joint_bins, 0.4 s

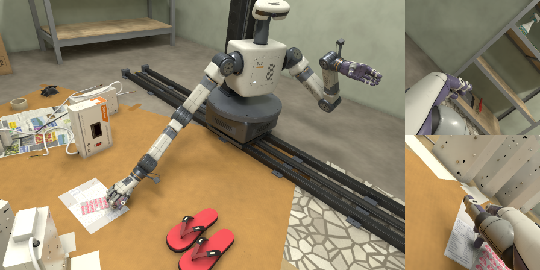R joints -1 39 34 47 -10 -22 50, 338 -840 10, 13 -34 -93, 34 -87 37, 0, tips 65 95 80, 23 80 105, 4 69 126, -13 78 106, -32 68 91. L joints 43 31 -15 141 9 -89 119, 539 198 589, 81 -58 -7, -58 -81 -4, 96, tips 15 12 123, 21 -106 124, 4 -106 125, -13 -107 122, -28 -104 102. Torso joints 16. Base. Camera 1221 -936 962, -74 40 -55, 44 90 7

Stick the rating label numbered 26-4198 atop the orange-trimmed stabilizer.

104 110 134 173 119 108 140 0 128 128 128 128 128 128 128 128 128 128 128 128 128 128 128 127 128 128 128 128 129 128 255 128 128 128 128 128 128 128 128 128 128 128 128 128 128 128 129 128 128 128
